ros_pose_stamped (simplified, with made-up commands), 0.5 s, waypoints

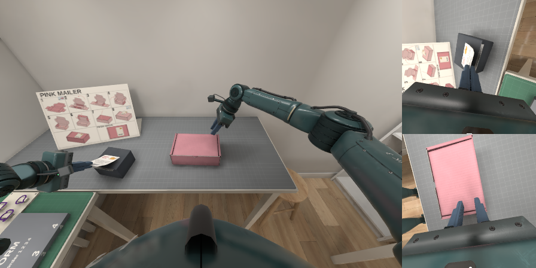R 601 -59 993, 2 42 -91, 100 -3 1, 26. L 403 420 991, 70 -14 -71, -69 13 -71, 0. Base. Head 0 42. Camera 113 0 1407, 74 0 -67, 0 -100 0
right_pose: {position: {x: 0.6009, y: -0.0592, z: 0.9926}, orientation: {x: -0.698, y: -0.682, z: -0.161, w: 0.146}}
right_gripper: {position: 0.0257}
left_pose: {position: {x: 0.4033, y: 0.4199, z: 0.9912}, orientation: {x: -0.588, y: 0.712, z: -0.298, w: 0.243}}
left_gripper: {position: 0.0002}
base: {forward: 0.0000, left: 0.0000, turn_left: 0.000}
head: {pan: 0.001, tilt: 0.735}

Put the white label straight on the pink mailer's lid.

right_pose: {position: {x: 0.6008, y: -0.0592, z: 0.9928}, orientation: {x: -0.698, y: -0.682, z: -0.161, w: 0.146}}
left_pose: {position: {x: 0.4092, y: 0.3811, z: 1.0486}, orientation: {x: -0.588, y: 0.712, z: -0.298, w: 0.242}}
left_gripper: {position: 0.0003}
head: {pan: 0.001, tilt: 0.733}
